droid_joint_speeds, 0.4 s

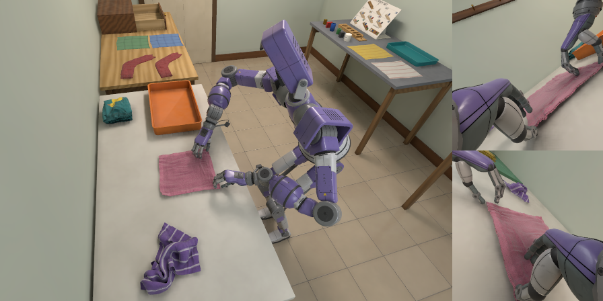R joints 99 56 -87 118 51 -43 30, 502 -102 19, 8 7 -99, 74 67 11, 50, tips 16 12 123, 21 78 125, 4 77 125, -12 78 122. L joints 47 59 -54 133 -24 -45 75, 474 118 29, 55 -20 -81, -76 28 -59, 26, tips 15 -26 125, 21 -68 125, 4 -67 126, -13 -68 122. Torso joints 344. Base. Camera 715 852 1034, -23 -66 -71, -96 28 5

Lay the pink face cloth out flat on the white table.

[-0.01, 0.04, 0.00, 0.04, -0.01, 0.00, 0.00, 0.51, -0.001, 0.006, 0.002, 0.000, 0.000, 0.000, 0.000, 0.000, 0.000, 0.000, 0.000, 0.000, -0.10, 0.06, 0.04, 0.07, -0.09, 0.00, 0.07, 0.73, 0.000, 0.000, 0.000, 0.000, 0.000, 0.000, 0.000, 0.000, 0.000, 0.000, 0.000, 0.000, 0.000, 0.000, 0.000, 0.000]
